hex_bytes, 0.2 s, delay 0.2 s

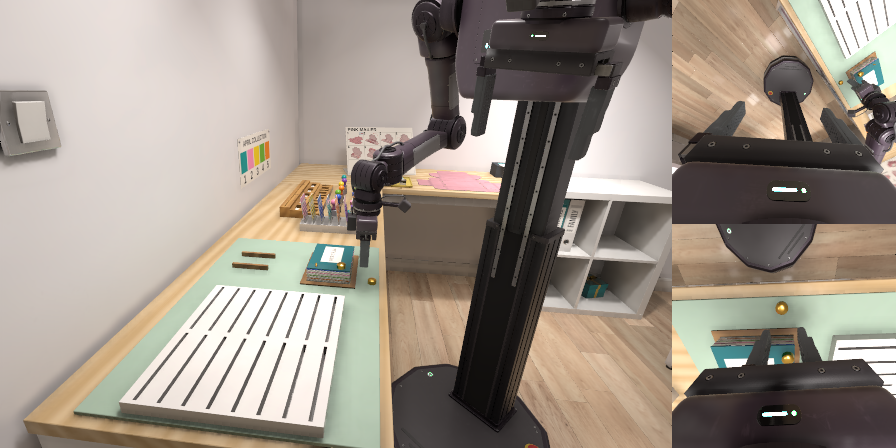R 79 385 762, 0 100 0, -6 0 -100, 38. L 228 44 421, 6 98 17, -61 -10 78, 110. Base. Camera 465, 1 36 93, 100 -3 0

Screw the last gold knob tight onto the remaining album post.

85E82483A8077FD689A83800800800800800800000800800800
